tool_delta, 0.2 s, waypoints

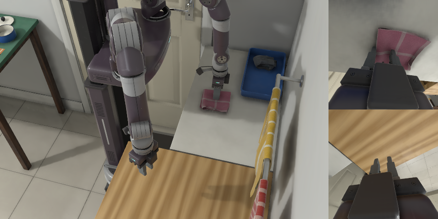R -109 1118 712, 0 100 -1, -64 -1 -77, 24. L 193 1256 1194, -3 100 -6, -21 -6 -98, 40. Base. Camera 2070, -3 75 66, 100 4 0

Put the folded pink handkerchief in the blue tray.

R501501500500500499500 L502513504498499501490 B501500499
